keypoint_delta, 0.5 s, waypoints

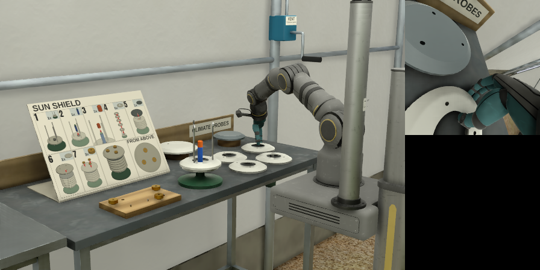R 226 497 2048, 7 98 -18, 17 17 97, 35, tips 13 17 104, 20 64 105, 6 64 105. Base. Camera 1355, 0 22 98, 100 0 0

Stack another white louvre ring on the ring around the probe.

R493445491504502514499497484t501507499i500496500m500495499 B500499500
